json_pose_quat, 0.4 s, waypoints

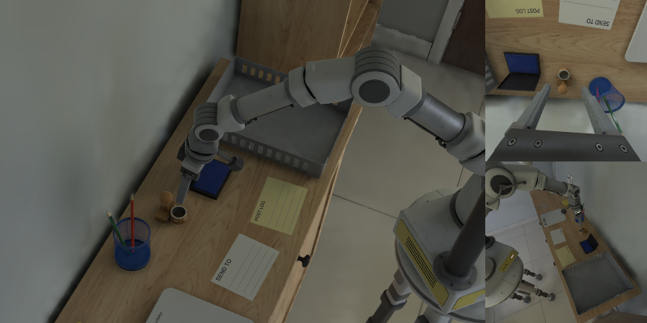R 350 544 947, 12 11 -99, -68 73 0, 62. Camera -642 965 2391, 55 -30 -78, -39 -92 9
{"arm": {"position": [0.350, 0.544, 0.947], "rotation": [0.075, -0.365, 0.928, 0.029], "gripper": 0.062}}

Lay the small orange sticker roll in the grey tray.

{"arm": {"position": [0.373, 0.553, 0.890], "rotation": [0.081, -0.381, 0.920, 0.034]}}
